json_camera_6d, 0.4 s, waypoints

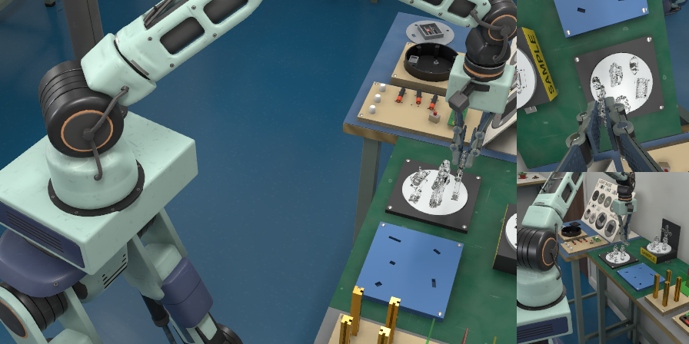R 362 -32 1364, 2 73 68, -93 -24 28, 9. Base. Camera 1034, -2 -73 -69
{"arm": {"position": [0.362, -0.032, 1.364], "rotation": [-0.373, 0.638, -0.674, -0.928, -0.244, 0.282], "gripper": 0.009}, "base": [0.000, 0.000, 0.000]}

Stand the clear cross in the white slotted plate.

{"arm": {"position": [0.362, -0.031, 1.364], "rotation": [-0.367, 0.639, -0.676, -0.930, -0.240, 0.278], "gripper": 0.024}, "base": [0.000, 0.000, 0.001]}
